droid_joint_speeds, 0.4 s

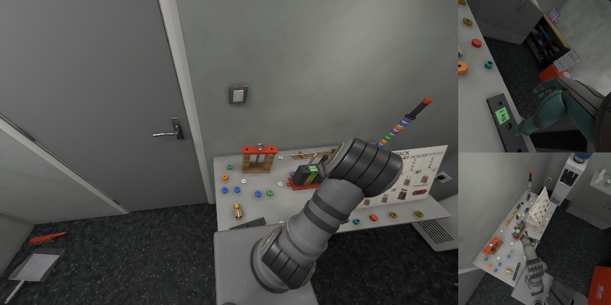R joints 50 26 2 119 -44 58 141, 205 -314 140, 0 -1 -100, -92 -40 0, 72, tips 13 -3 105, 18 81 106, 3 81 106. Torso joints 580. Base. Camera 17 149 790, 66 -8 -75, -12 -99 0

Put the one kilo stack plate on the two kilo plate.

[0.02, 0.71, -0.01, -0.38, 0.44, 0.00, 0.69, 0.11, 0.000, 0.000, 0.000, 0.000, 0.000, 0.000, 0.000, 0.000, 0.000, 0.002, 0.000, 0.000, 0.000]
